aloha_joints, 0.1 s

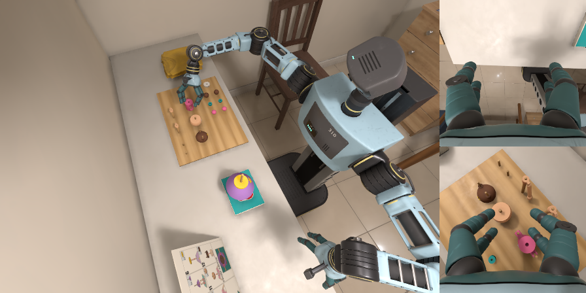R joints 118 82 -117 81 -55 70 -147, 522 -436 125, 38 47 -79, 77 -64 -1, 55, tips 19 -36 131, 19 35 131, -19 36 131, -19 -36 131. L joints 123 80 -95 113 -74 113 -54, 377 361 211, 0 0 -100, 0 -100 0, 112, tips 19 66 131, 19 -66 131, -19 -66 131, -19 66 131. Torso joints 582. Base. Camera 635 244 945, -16 -43 -89, -92 39 -2
[2.145, 1.401, -1.662, 1.973, -1.284, 1.964, -0.946, 1.00, 0.019, 0.066, 0.131, 0.019, -0.066, 0.131, -0.019, -0.066, 0.131, -0.019, 0.066, 0.131, 2.063, 1.425, -2.038, 1.412, -0.964, 1.219, -2.562, 0.49, 0.019, -0.036, 0.131, 0.019, 0.035, 0.131, -0.019, 0.036, 0.131, -0.019, -0.036, 0.131, 0.582, 0.000, 0.000, 0.000]

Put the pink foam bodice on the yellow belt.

[2.144, 1.401, -1.662, 1.973, -1.283, 1.965, -0.946, 1.00, 0.019, 0.066, 0.131, 0.019, -0.066, 0.131, -0.019, -0.066, 0.131, -0.019, 0.066, 0.131, 1.981, 1.355, -2.065, 1.202, -0.875, 1.249, -2.770, 0.50, 0.019, -0.036, 0.131, 0.019, 0.036, 0.131, -0.019, 0.035, 0.131, -0.019, -0.035, 0.131, 0.582, 0.000, 0.000, 0.000]
